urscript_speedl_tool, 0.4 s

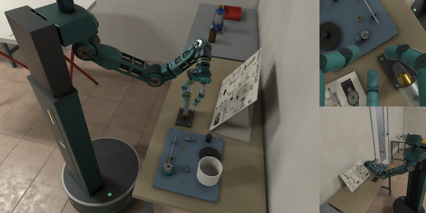R 162 757 806, -25 86 -45, -27 38 89, 39, tips 0 -29 153, 24 14 152, -22 13 152. Base. Camera 1735, 1 70 71, 100 -2 0

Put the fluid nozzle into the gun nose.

speedl(in_tool([-0.010, -0.050, 0.122, -0.36, -0.36, -0.13]), a=5)
rq_move(190)
set_thumb([0.000, -0.003, 0.001])
set_index([0.003, 0.001, 0.004])
set_middle([-0.008, 0.005, 0.001])
set_base([0.000, 0.000, 0.000])
